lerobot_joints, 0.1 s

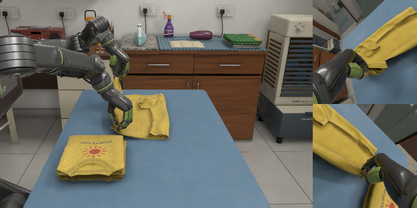R joints 118 35 -121 108 -101 61 -103, 500 -129 42, -15 0 -99, 99 -1 -15, 0, tips 17 41 123, 22 56 125, 3 56 125, -12 51 121, -28 53 109. L joints 84 42 -60 109 68 -103 58, 482 168 121, -17 0 -99, -99 1 17, 0, tips 16 -46 122, 18 -59 126, 4 -53 124, -12 -50 122, -28 -51 109. Torso joints 243. Base. Camera 565 -1121 517, 6 93 -37, 100 -6 2
{"right_j1.pos": 118.3, "right_j2.pos": 34.7, "right_j3.pos": -120.7, "right_j4.pos": 108.0, "right_j5.pos": -100.9, "right_j6.pos": 61.1, "right_j7.pos": -103.0, "right_grip.pos": 0, "right_thumb_x.pos": 16.8, "right_thumb_y.pos": 41.3, "right_thumb_z.pos": 122.7, "right_index_x.pos": 21.9, "right_index_y.pos": 56.3, "right_index_z.pos": 125.0, "right_middle_x.pos": 3.2, "right_middle_y.pos": 56.5, "right_middle_z.pos": 124.6, "right_ring_x.pos": -12.3, "right_ring_y.pos": 51.2, "right_ring_z.pos": 121.3, "right_little_x.pos": -27.5, "right_little_y.pos": 53.2, "right_little_z.pos": 108.9, "left_j1.pos": 83.6, "left_j2.pos": 41.6, "left_j3.pos": -60.1, "left_j4.pos": 108.7, "left_j5.pos": 68.2, "left_j6.pos": -102.8, "left_j7.pos": 57.6, "left_grip.pos": 0, "left_thumb_x.pos": 16.2, "left_thumb_y.pos": -45.8, "left_thumb_z.pos": 121.5, "left_index_x.pos": 18.1, "left_index_y.pos": -58.7, "left_index_z.pos": 126.2, "left_middle_x.pos": 3.7, "left_middle_y.pos": -52.8, "left_middle_z.pos": 124.3, "left_ring_x.pos": -12.3, "left_ring_y.pos": -49.7, "left_ring_z.pos": 121.7, "left_little_x.pos": -27.6, "left_little_y.pos": -51.4, "left_little_z.pos": 109.4, "t1.pos": 243.1, "forward.pos": 0.0, "left.pos": 0.0, "turn_left.pos": 0.0}

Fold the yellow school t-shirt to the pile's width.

{"right_j1.pos": 118.0, "right_j2.pos": 33.9, "right_j3.pos": -119.6, "right_j4.pos": 104.3, "right_j5.pos": -95.7, "right_j6.pos": 62.3, "right_j7.pos": -108.0, "right_grip.pos": 0, "right_thumb_x.pos": 18.9, "right_thumb_y.pos": 67.8, "right_thumb_z.pos": 109.1, "right_index_x.pos": 20.2, "right_index_y.pos": 40.8, "right_index_z.pos": 118.6, "right_middle_x.pos": 4.1, "right_middle_y.pos": 48.1, "right_middle_z.pos": 120.8, "right_ring_x.pos": -12.3, "right_ring_y.pos": 51.5, "right_ring_z.pos": 121.3, "right_little_x.pos": -27.5, "right_little_y.pos": 53.2, "right_little_z.pos": 108.9, "left_j1.pos": 84.9, "left_j2.pos": 38.9, "left_j3.pos": -60.6, "left_j4.pos": 101.9, "left_j5.pos": 68.2, "left_j6.pos": -102.9, "left_j7.pos": 53.9, "left_grip.pos": 0, "left_thumb_x.pos": 19.1, "left_thumb_y.pos": -68.8, "left_thumb_z.pos": 109.3, "left_index_x.pos": 19.5, "left_index_y.pos": -38.5, "left_index_z.pos": 117.6, "left_middle_x.pos": 4.3, "left_middle_y.pos": -47.1, "left_middle_z.pos": 121.6, "left_ring_x.pos": -12.3, "left_ring_y.pos": -49.7, "left_ring_z.pos": 121.7, "left_little_x.pos": -27.6, "left_little_y.pos": -51.3, "left_little_z.pos": 109.4, "t1.pos": 243.1, "forward.pos": 0.2, "left.pos": 0.0, "turn_left.pos": 0.0}
